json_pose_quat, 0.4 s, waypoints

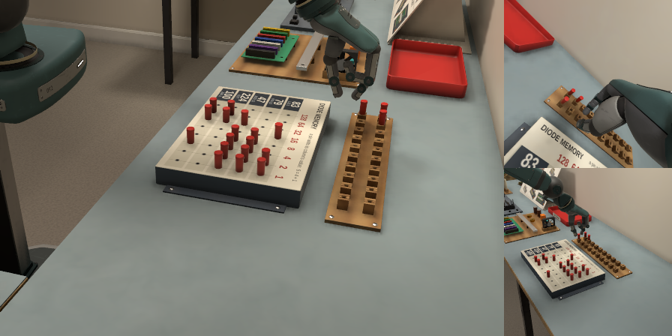R 668 -44 79, -1 0 -100, 100 -10 -1, 5, tips 15 33 124, 15 61 125, 6 44 73. Camera 631 -936 447, -11 86 -51, 99 15 4
{"arm": {"position": [0.668, -0.044, 0.079], "rotation": [0.003, -0.740, -0.672, 0.003], "gripper": 0.005, "thumb": [0.015, 0.033, 0.124], "index": [0.015, 0.061, 0.125], "middle": [0.006, 0.044, 0.073]}}

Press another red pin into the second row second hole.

{"arm": {"position": [0.729, -0.033, 0.055], "rotation": [0.002, -0.733, -0.681, 0.000], "thumb": [0.014, 0.033, 0.124], "index": [0.015, 0.060, 0.125], "middle": [0.006, 0.043, 0.074]}}
